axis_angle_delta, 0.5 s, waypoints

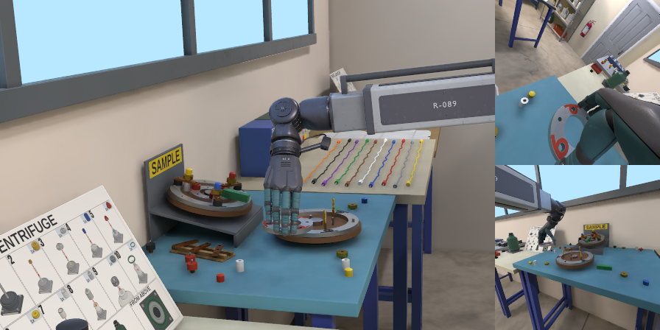R 552 129 951, 5 1 -100, -19 98 0, 93, tips 15 -10 122, 21 101 120, 4 103 123, -13 99 119, -28 96 102. Base. Camera 248 1480 1369, 27 -94 -21, -96 -27 -4

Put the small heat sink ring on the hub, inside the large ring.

position: -1.5 -15.8 1.9; rotation: -0.01 0.01 -1.00 15.1; gripper: 8.2; thumb: -0.1 3.5 0.1; index: -0.1 -1.4 0.3; middle: 0.0 -1.2 0.1; ring: 0.0 -0.5 0.1; little: 0.0 0.0 0.0
base: 0.0 0.0 0.0
